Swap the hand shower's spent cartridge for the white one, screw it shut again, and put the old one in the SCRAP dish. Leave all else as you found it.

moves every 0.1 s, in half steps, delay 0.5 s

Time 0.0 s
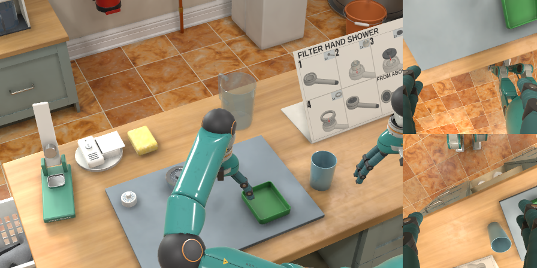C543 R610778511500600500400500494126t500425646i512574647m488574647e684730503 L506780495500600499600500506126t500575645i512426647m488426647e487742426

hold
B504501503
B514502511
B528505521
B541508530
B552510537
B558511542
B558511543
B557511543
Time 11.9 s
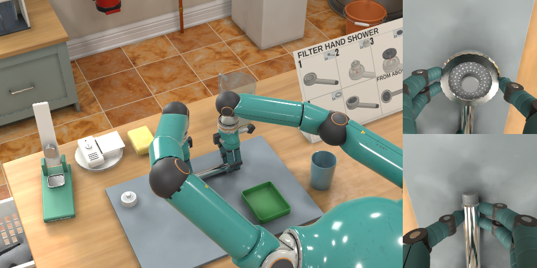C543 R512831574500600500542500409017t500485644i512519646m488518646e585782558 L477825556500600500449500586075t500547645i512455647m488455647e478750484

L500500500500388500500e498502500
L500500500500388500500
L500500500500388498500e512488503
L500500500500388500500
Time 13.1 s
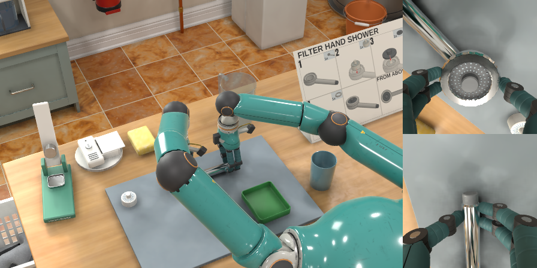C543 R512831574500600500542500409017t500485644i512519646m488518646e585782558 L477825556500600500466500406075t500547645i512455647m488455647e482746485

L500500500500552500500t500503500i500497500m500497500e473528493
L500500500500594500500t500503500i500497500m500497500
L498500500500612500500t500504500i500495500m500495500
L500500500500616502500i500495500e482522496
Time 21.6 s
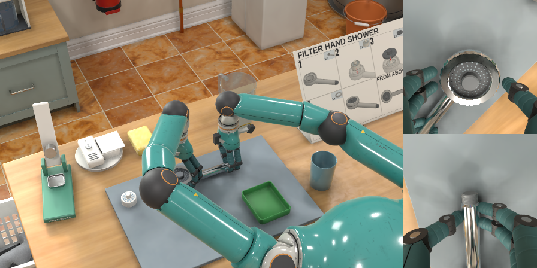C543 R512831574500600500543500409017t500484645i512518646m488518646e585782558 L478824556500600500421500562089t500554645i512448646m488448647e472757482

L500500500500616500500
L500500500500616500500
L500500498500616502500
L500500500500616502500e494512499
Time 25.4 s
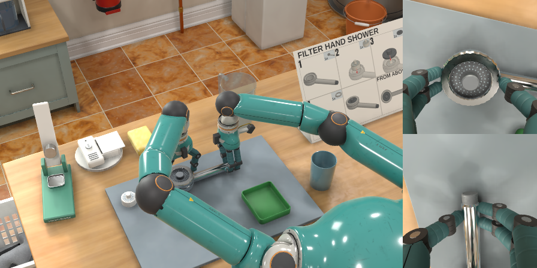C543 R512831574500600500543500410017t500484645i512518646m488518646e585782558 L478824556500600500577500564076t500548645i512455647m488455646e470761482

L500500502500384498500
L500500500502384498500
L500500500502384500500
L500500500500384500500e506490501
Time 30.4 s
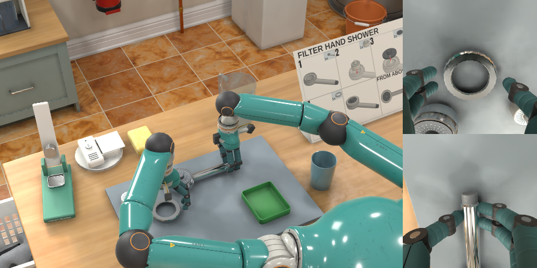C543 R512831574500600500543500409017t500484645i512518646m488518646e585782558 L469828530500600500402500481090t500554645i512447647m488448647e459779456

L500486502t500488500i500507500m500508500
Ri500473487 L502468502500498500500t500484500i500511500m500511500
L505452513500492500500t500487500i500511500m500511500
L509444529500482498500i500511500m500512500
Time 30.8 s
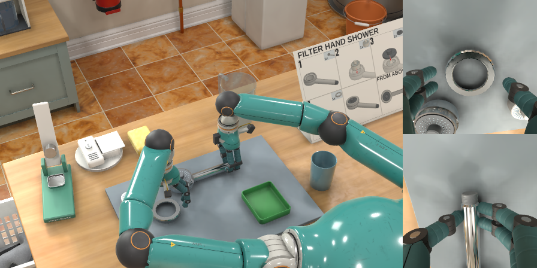C543 R512831574500600500543500409017t500484645i512518646m488518646e585782558 L469826530500600500402500481090t500554645i512447647m488448647e459778456

L518456554500466496500i500512500m500512500e539414545
L527472578502452496500t500498500i500512500m500512500e549410564
L528488586502450496500t500491500i500512500m500512500e552424574
L527498582502454496500t500488500i500505500m500505500e546446572
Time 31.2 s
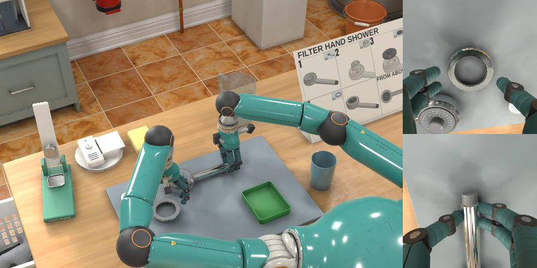C543 R512831574500600500543500409017t500484645i512518646m488518646e585782558 L469821530500600500402500480071t500543645i512454647m488455647e460777457

L521510563502466496500t500488500i500506500m500505500
L513516542502478498500t500498499i500504499m500504499
L506514521t500495498i500510498m500509498
L501506506502498500500t500498499i500502499m500502499
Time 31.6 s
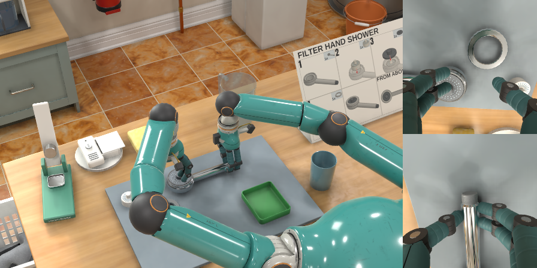C543 R512831574500600500543500409017t500484645i512518646m488518646e585782558 L473813543502600501412502453055t500539645i512467647m488468647e468759466

Lt500491499i500504499m500504499
Lt500500501i500497501m500497501
Lt500499500i500501500m500501500
Lt500503501i500498501m500497501
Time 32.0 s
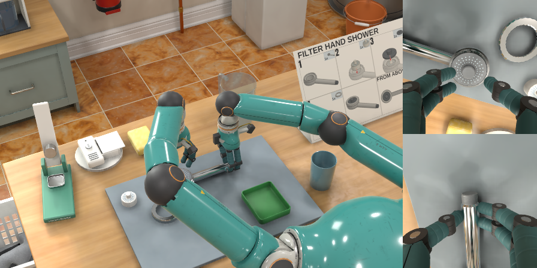C543 R512831574500600500542500409017t500484645i512518646m488518646e585782558 L477815556503600502424504435037t500529645i512474647m488475647e476751479

L500502498
L500512498
L500522500
L498528500
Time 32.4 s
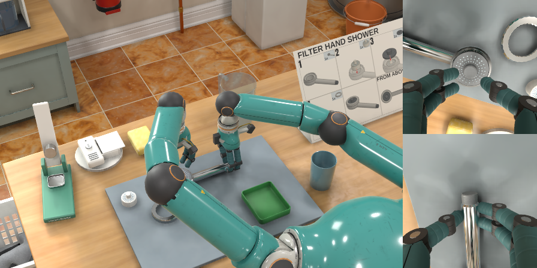C543 R512831574500600500542500409017t500484645i512518646m488518646e585782558 L477815556503600503424504435030t500524644i512477646m488477646e476751480

L498530500
L500526500
L500518500
hold
L500502500
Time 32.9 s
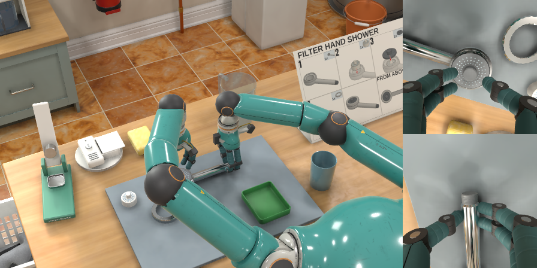C543 R512831574500600500542500409017t500484645i512518646m488518646e585782558 L477818556503600503424504435033t500526645i512476647m488475647e475751480

Lt500501501
hold
Lt500497501i500504500m500504500
Lt500496500i500505500m500505500
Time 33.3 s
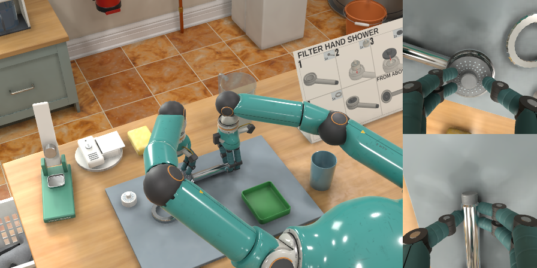C543 R512831574500600500542500409017t500484645i512518646m488518646e585782558 L477823556503600503424504435033t500526645i512476647m488475647e475752480

Lt500495500i500505500
Lt500494500i500505500m500505500
Lt500495500i500505500m500505500
Lt500495500i500505500m500505500
Lt500495500i500505500m500505500
Lt500495500i500501500m500500499
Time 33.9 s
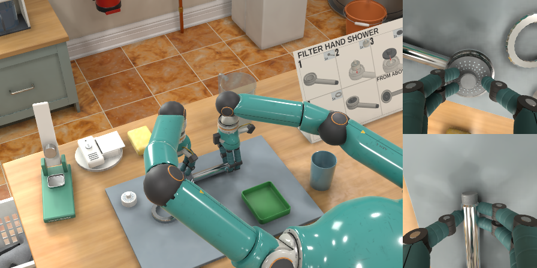C543 R512831574500600501542501409017t500484645i512518646m488518646e585782558 L477823556503600503424504435028t500524646i512479647m488479647e475752480

Lt500498499i500502499m500502499
Lt500495498i500505498m500505498
Lt500492497i500508497m500508498
Lt500492497
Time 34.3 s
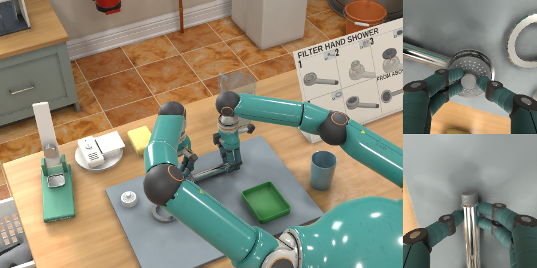C543 R512831574500600500542501409017t500484645i512518646m488518646e585782558 L477823556503600503424504435018t500519646i512483647m488483647e475752481

L500500500t500492497
L500488500
L502474498
L517464490t500492497
L537462480
L559474465
L576492454
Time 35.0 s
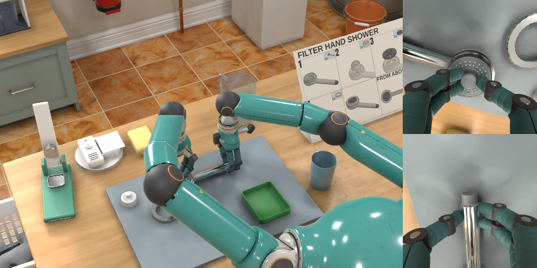C543 R512831574500600500542501409017t500484645i512518646m488518646e585782558 L477823556503600502424504435015t500517645i512485646m488484646e475752481

L574520454e489508473
L559544465
L532560482
L511560495
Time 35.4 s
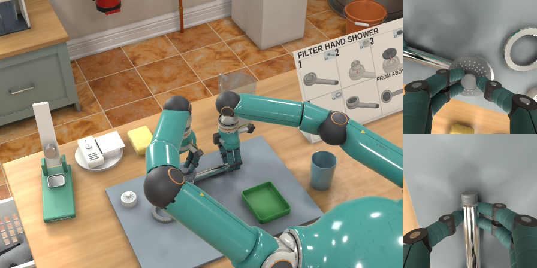C543 R512831574500600500542500409017t500484645i512518646m488518646e585782558 L483815552503600503424504435015t500517645i512485646m488484646e475751477

L502548498
L500530500500500498500
L500516500
hold
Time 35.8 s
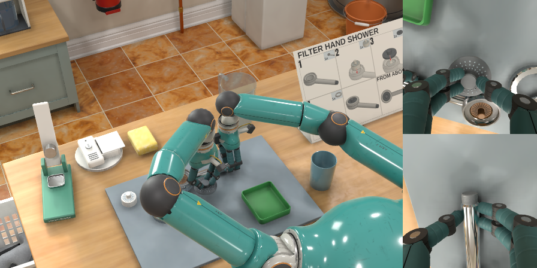C543 R512831574500600500542500409017t500484645i512518646m488518646e585782558 L497821544502600503424504435015t500517645i512485646m488484646e474751472

hold
L500500500500498500500t500496499i500504499m500503499
Lt500501500i500501500m500501500
Lt500502500i500498500m500498500
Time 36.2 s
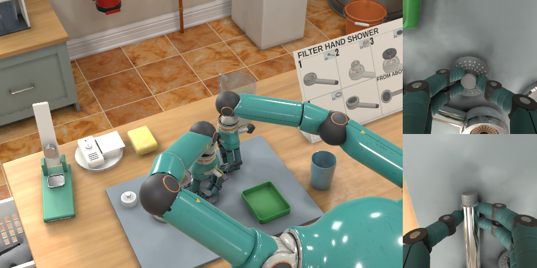C543 R512831574500600500542500409017t500484645i512518646m488518646e585782558 L498831543503600503425504434015t500517645i512485646m488484646e473752473

L498498500t500503500i500497500m500497500
L498484500500502500500t500503500i500496500m500496500
L500466502t500503500i500496500m500496500
L500446502i500496500
L496434504t500502500
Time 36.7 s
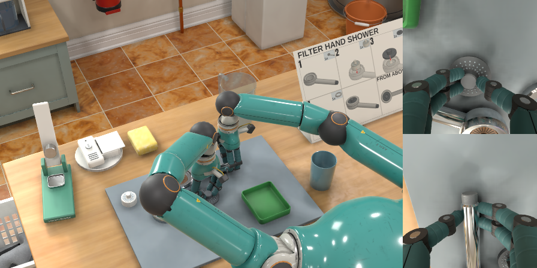C543 R512831574500600500542500409017t500484645i512518646m488518646e585782558 L498831543503600503425504434016t500517645i512484647m488484647e473752473

L467442520m500499500
L437462537
L424484544e501504526
L426498544500500500500
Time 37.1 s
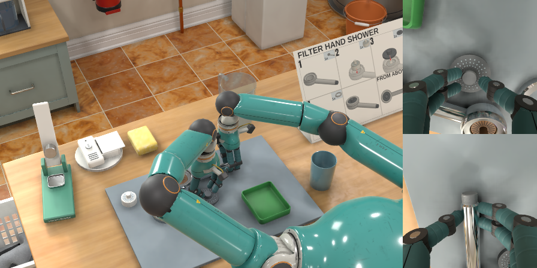C543 R512831574500600500542500409017t500484645i512518646m488518646e585782558 L497827543503600503425504435023t500521645i512481647m488480647e473752472

L442510533502500500500
L461516524
L480514512
hold
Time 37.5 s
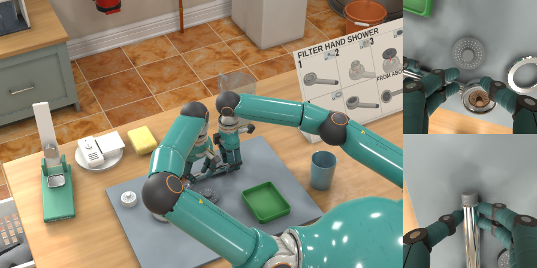C543 R512831574500600500542500409017t500484645i512518646m488518646e585782558 L491815548503600503425504435027t500523645i512478647m488478647e475750473

hold
hold
L500512500t500495500i500506500m500505500
L502522500
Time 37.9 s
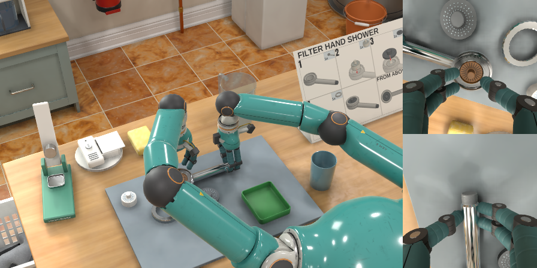C543 R512831574500600500542500409017t500484645i512518646m488518646e585782558 L478816555504600503425505435028t500523645i512478647m488478647e475751479

L500528500t500495500m500505500
L500530500t500497499i500503499m500503499
L500526500t500499500i500501500m500501500
L500518500
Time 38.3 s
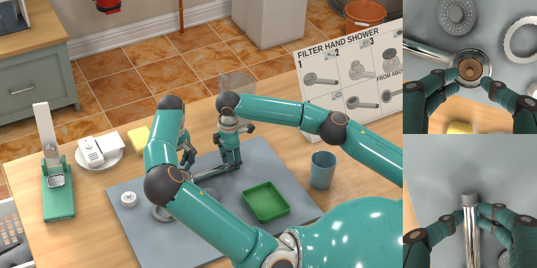C543 R512831574500600500542500409017t500484645i512518646m488518646e585782558 L477817556504600504424505435028t500523645i512478647m488478647e475751479

L500508500
hold
hold
Lt500495500i500505500m500505500
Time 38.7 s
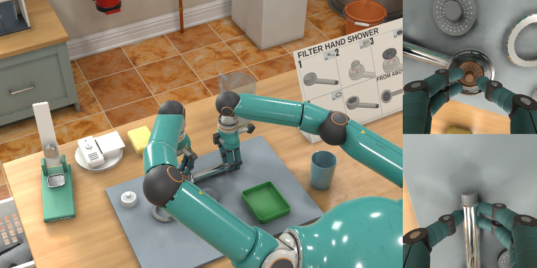C543 R512831574500600500542500409017t500484645i512518646m488518646e585782558 L477823556504600504425505435017t500518645i512484647m488483647e475752480

hold
Lt500495500i500506500m500506500
Lt500495500i500506500m500506500
Lt500495500i500506500m500506500
Lt500501500i500506500m500501500
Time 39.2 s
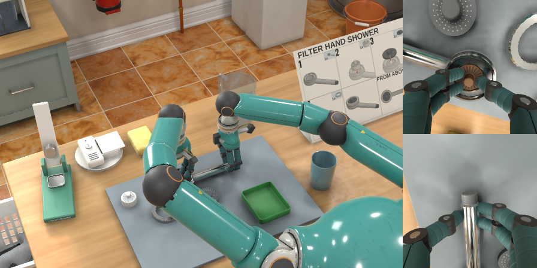C543 R512831574500600500542500409017t500484645i512518646m488518646e585782558 L477825556504600504425505435017t500517645i512484647m488483647e474753480

Lt500497498i500503498m500503498
Lt500493497i500504497m500505497
Lt500492497
hold
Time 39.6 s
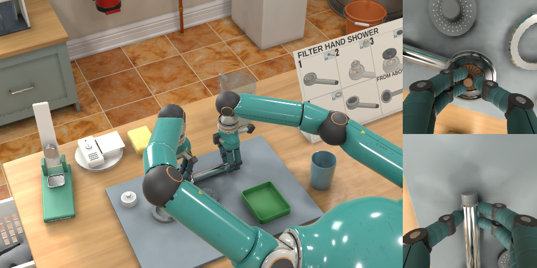C543 R512831574500600500542500409017t500484645i512518646m488518646e585782558 L477825556504600504425505435006t500512646i512490647m488489647e474753480

L500494500i500504498m500505498
L500482500
L502464500
L504448498
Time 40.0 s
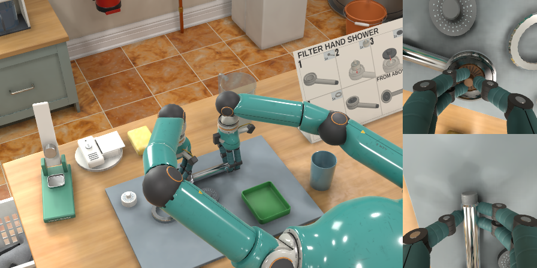C543 R512831574500600500542501409017t500484645i512518646m488518646e585782558 L477825556504600504425505435005t500513646i512492647m488490647e474753480

L525444493500504500500m500506498
L558454483500512500500t500493497i500505498
L584468474498518500500e504490482
L594480469498522500500
